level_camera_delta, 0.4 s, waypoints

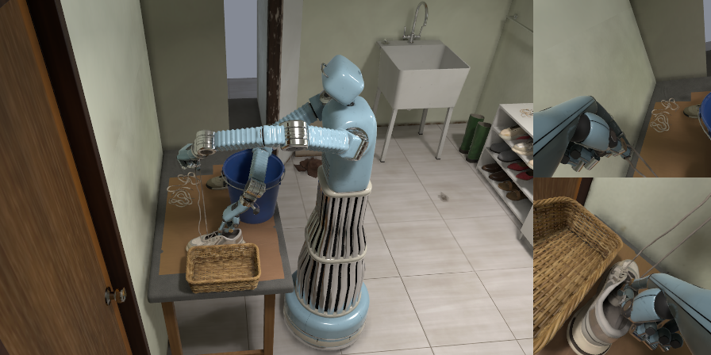R -115 1383 1419, 35 94 3, -94 35 -4, 0, tips 34 119 86, 34 169 126, 6 63 69, -9 58 63, -21 58 57. L -251 1017 1388, 24 97 6, 74 -14 -66, 0, tips 16 -85 124, 18 -93 128, 6 -70 80, -10 -65 57, -22 -62 51. Camera 1477, 1 61 79, 100 -1 0

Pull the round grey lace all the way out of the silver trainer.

R497463498500500498500t500500500i499499500m500500500r500500500l500500500 L500503500500500500500t503480490i504522490m501501496r500500500l501500500
